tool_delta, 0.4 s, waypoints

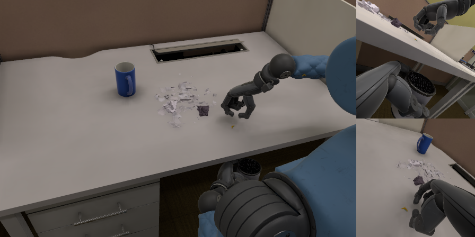R 226 656 744, -1 97 -25, -81 14 57, 3, tips 17 33 107, 25 60 109, 6 44 75, -13 40 67. L 271 782 615, 88 38 29, 32 0 -95, 69, tips 17 -1 124, 27 -89 126, 6 -84 125, -16 -84 121. Camera 1449, 3 67 74, 100 -5 0

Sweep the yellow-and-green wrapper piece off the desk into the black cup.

R504499506500500500499t500501499i500499499m500500500r500500500 L500500500500500500485t500489501i501500500m500510499r499501500
